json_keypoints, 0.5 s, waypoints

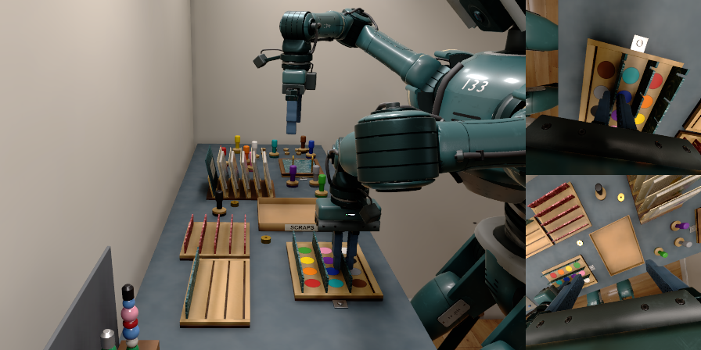R 400 -195 241, -1 -1 -100, -17 -98 1, 110. L 320 67 33, 0 1 -100, 100 1 0, 13. Base. Camera 495 853 466, -2 -95 -32, -100 2 2
{"right": {"points": [400.9, -193.8, 361.2, 411.5, -130.8, 240.6, 389.0, -258.9, 241.8]}, "left": {"points": [319.5, 65.7, 152.8, 336.2, 67.6, 32.8, 303.5, 67.2, 32.7]}, "base": [0.0, 0.0, 0.000]}

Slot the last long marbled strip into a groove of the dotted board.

{"right": {"points": [400.9, -193.9, 361.4, 411.5, -130.9, 240.8, 388.9, -258.9, 242.0]}, "left": {"points": [323.0, 65.3, 176.4, 343.2, 67.9, 56.4, 303.1, 67.4, 56.4]}, "base": [-0.1, -0.2, 0.000]}
